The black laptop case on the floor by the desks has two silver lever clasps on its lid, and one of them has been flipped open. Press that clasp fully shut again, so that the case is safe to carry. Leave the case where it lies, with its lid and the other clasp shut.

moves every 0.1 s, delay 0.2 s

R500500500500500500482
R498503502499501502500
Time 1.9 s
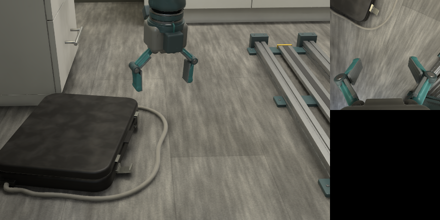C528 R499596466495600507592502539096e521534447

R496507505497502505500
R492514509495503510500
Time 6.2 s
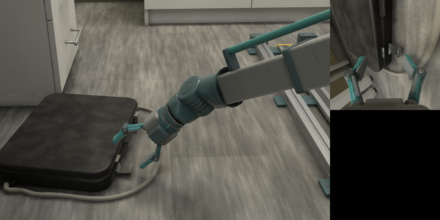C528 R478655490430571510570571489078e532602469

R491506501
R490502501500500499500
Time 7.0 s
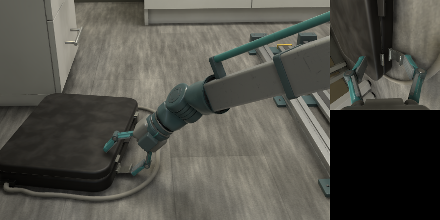C528 R473657491433574509573567489079e525602470

R496493501498500487469
R499499501499500489500
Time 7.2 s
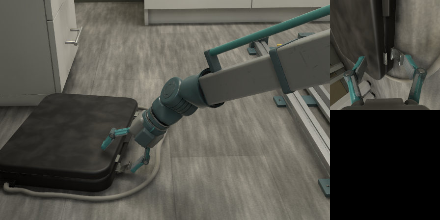C528 R472656491438578509577562488077e522598471

R500504501499500491500
R499507501
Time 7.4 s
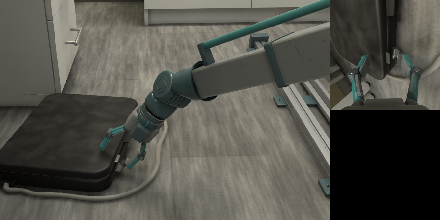C528 R472654491444582508581557488056e519595471

R499507500500500497494
R498507500
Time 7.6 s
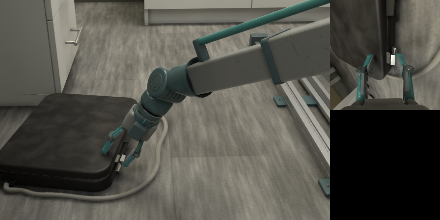C528 R471655491448585507584553487048e517595471

R498506500500500499490
R498506500499500499490
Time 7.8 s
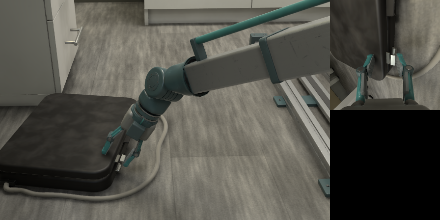C528 R471655491448585508584552488045e517595471

R498507500499500498490
hold
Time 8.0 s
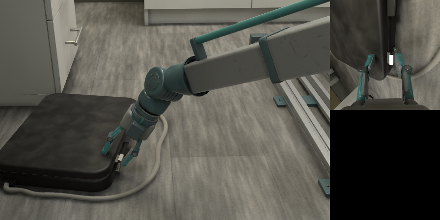C528 R471654491448585508584553488039e516595471

hold
hold
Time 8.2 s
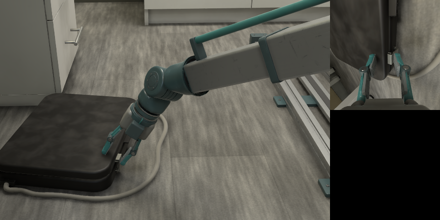C528 R471654491448585508584553488039e516594471

R500506500500500498514
R500504500500500499529
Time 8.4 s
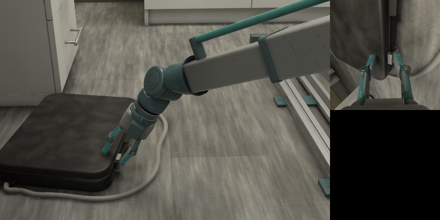C528 R471654491448585508584553488039e516594471

R502500500
R505494500500500501540
R511481499500500504535
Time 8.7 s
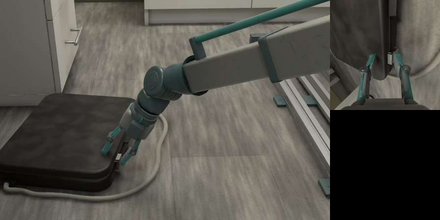C528 R471654491448585508584552488042e516594471

R519468498501500508538
R528457496502500511500
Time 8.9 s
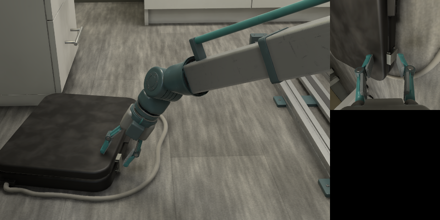C528 R471654491448585508584553488064e518593471

R535451495502500513500
R539449494502500513500
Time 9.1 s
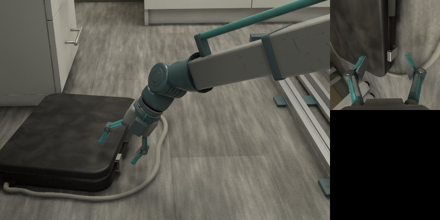C528 R474649491444583508582556488091e523589470

R538452495502500511500
R531461495501500509500
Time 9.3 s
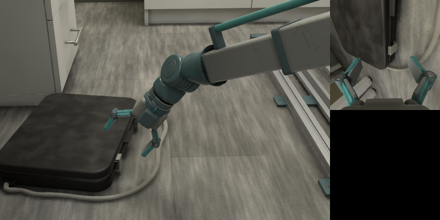C528 R480641490439579509578562489096e532584468

R523471497501500506500
R514483498
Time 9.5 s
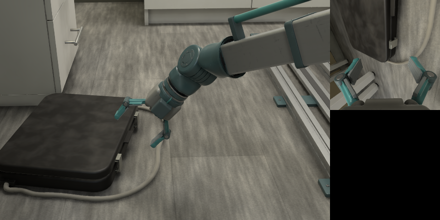C528 R485634489434575510574566489096e539579466

hold
R503497500500500501500
